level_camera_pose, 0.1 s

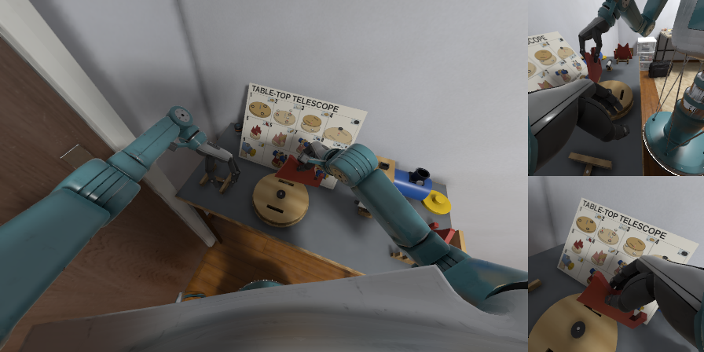R 116 477 359, -41 90 12, 28 0 96, 7, tips 15 35 124, 24 57 125, 6 57 125. L -127 512 316, 7 82 -57, -99 0 -13, 30, tips 15 -24 124, 24 -69 125, 6 -69 125. Base. Camera 654, 0 83 56, 100 0 0
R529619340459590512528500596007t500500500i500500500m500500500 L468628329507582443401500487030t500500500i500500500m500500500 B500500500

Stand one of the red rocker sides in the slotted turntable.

R522623343461591516538500593000t502518493i498492497m499490496 L468628329507582443401500487031
